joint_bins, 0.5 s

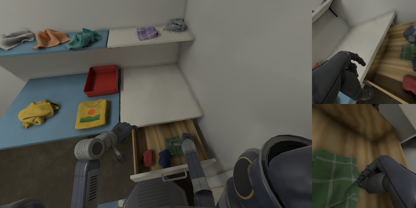R joints 28 -17 -17 82 -26 -32 24, 365 -263 594, -4 -8 -100, 93 -36 -1, 0, tips 15 39 125, 21 53 126, 4 53 126, -12 57 121, -28 53 110. L joints 6 -14 -13 123 23 -70 -34, 370 69 844, 14 -11 -98, -76 63 -18, 42, tips 12 -8 125, 21 -88 125, 6 -44 68, -10 -41 61, -21 -40 55. Torso joints 571. Base. Head -10 52. Camera 105 -21 1426, 61 -10 -79, -17 -98 -1

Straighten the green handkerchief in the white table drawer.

128 128 128 128 128 128 128 1 131 155 116 126 113 121 129 119 124 128 122 128 128 127 128 128 128 128 128 128 128 128 112 128 128 128 128 128 128 128 128 128 128 128 128 128 128 128 128 128 128 128 128 128
